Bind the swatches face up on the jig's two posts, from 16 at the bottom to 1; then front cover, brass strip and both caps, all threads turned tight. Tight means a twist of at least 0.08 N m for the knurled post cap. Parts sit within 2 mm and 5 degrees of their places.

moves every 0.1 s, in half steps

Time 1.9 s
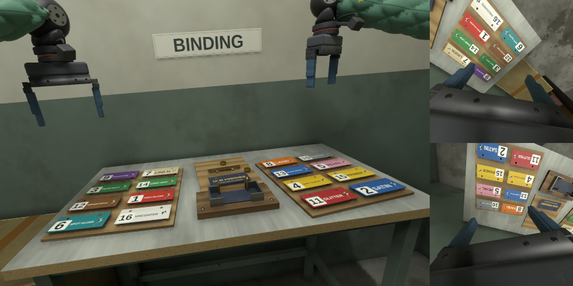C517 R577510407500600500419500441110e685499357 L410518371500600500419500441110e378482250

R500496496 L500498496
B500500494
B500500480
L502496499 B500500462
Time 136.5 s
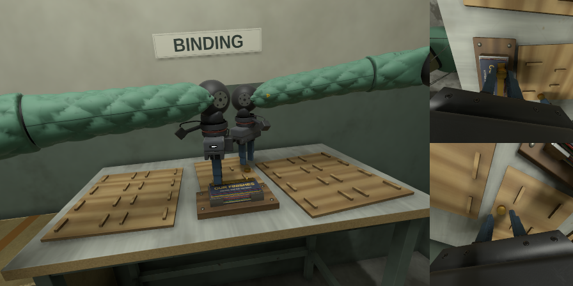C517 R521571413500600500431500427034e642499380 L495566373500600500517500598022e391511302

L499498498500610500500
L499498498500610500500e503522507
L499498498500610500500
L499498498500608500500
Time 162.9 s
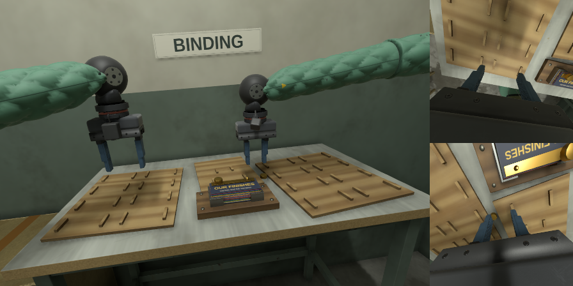C517 R526565396500600500400500502040e649491375 L438549366500600500599500512070e365515265

R517516515501588502500e502502499 L499498498
R517516517500588500500e498500501
R517516517500588500500e498498501
R517514517500590500500e499502503
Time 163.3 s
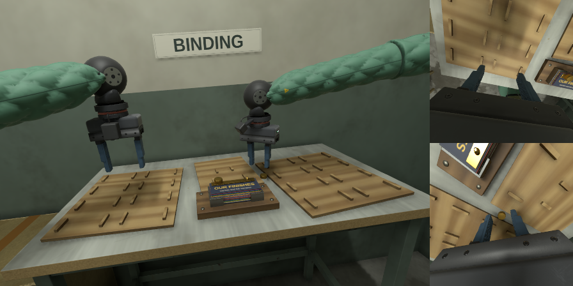C517 R529569399500600500421500562040e651490374 L438549366500600500599500513070e365515265

R519516516500590500500e499504503
R517516517500584500500e501504502
R517516515500576500500e496502501
R513510510500554500500
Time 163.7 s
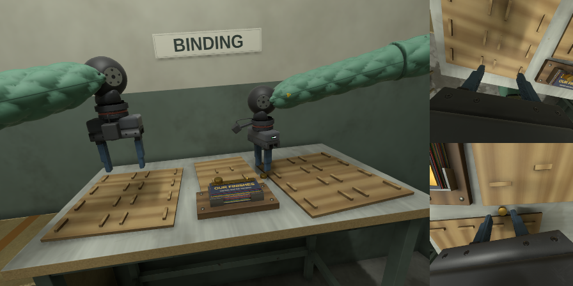C517 R533573403500600500469500595040e652489373 L438549366500600500599500513070e365515265

R508504503500530500500
R503500501501512502500
hold
hold
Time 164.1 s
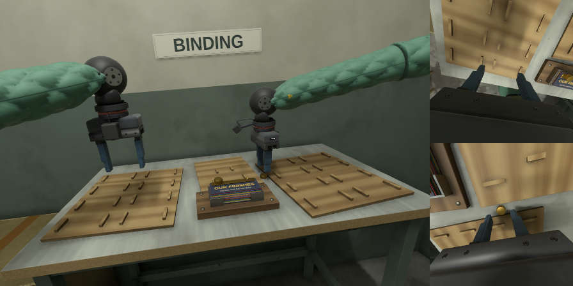C517 R533574404500600500477500597040e653490373 L438549366500600500599500513070e365515265

hold
hold
hold
L502498499
hold
hold
hold
R501496497
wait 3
R501514497
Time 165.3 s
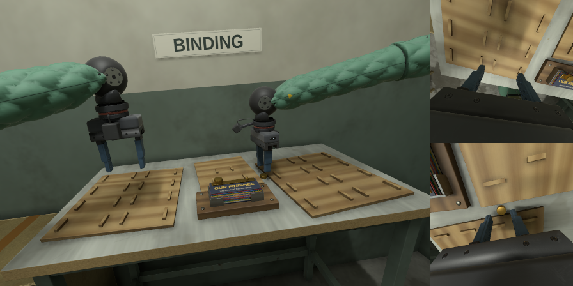C517 R533574404500600500477500597040e653490373 L438549367500600500599500513070e365515265

R501528497502502499500
R501534497
R499528498
R499518498
